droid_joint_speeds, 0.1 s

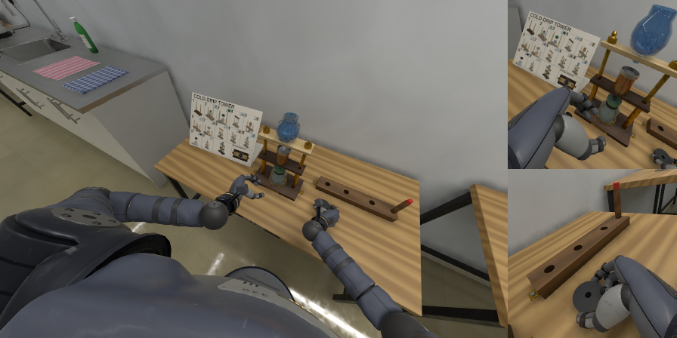R joints 15 18 -55 77 -40 -68 161, 549 -160 716, 73 22 -65, 29 -96 0, 36, tips 15 10 125, 15 80 125, 6 43 74, -10 40 66, -22 39 60. L joints 19 53 -70 134 -23 -69 143, 420 121 911, 47 -61 -64, -79 -62 0, 37, tips 15 -21 124, 24 -73 126, 6 -73 125, -10 -40 66, -22 -39 59. Torso joints 750. Base. Camera 119 26 1453, 56 21 -80, 35 -94 0

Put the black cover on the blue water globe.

[0.01, -0.01, 0.00, -0.01, 0.00, 0.00, 0.00, 0.80, 0.000, 0.048, -0.010, 0.007, -0.040, -0.010, 0.000, 0.000, 0.000, 0.000, 0.000, 0.000, 0.000, 0.000, 0.000, 0.00, 0.00, 0.00, 0.00, 0.00, 0.00, 0.00, 0.61, 0.000, 0.000, 0.000, 0.000, 0.000, 0.000, 0.000, 0.000, 0.000, 0.000, 0.000, 0.000, 0.000, 0.000, 0.000, 0.000, 0.000, 0.000, 0.00]
